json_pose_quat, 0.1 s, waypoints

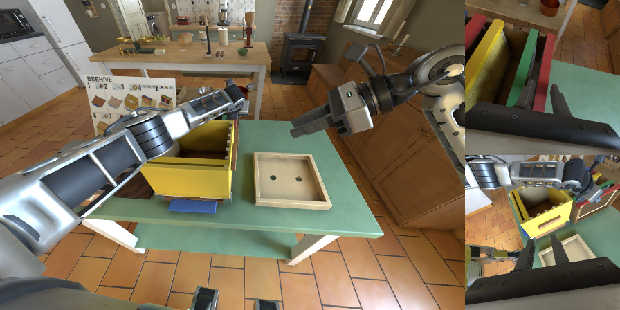R 435 -90 300, 13 75 -64, 99 -17 0, 32. L 733 98 138, 70 7 -72, 10 -100 0, 34. Base. Head 9 46. Camera 120 12 514, 69 11 -72, 15 -99 0
{"right": {"position": [0.435, -0.090, 0.300], "rotation": [0.273, -0.695, -0.583, -0.322], "gripper": 0.032}, "left": {"position": [0.733, 0.098, 0.138], "rotation": [0.017, -0.925, -0.045, -0.377], "gripper": 0.034}, "base": [0.000, 0.000, 0.000], "head": [0.156, 0.802]}

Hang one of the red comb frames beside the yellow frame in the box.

{"right": {"position": [0.435, -0.091, 0.301], "rotation": [0.274, -0.695, -0.582, -0.321]}, "left": {"position": [0.733, 0.099, 0.139], "rotation": [0.016, -0.924, -0.041, -0.380], "gripper": 0.000}, "head": [0.153, 0.802]}
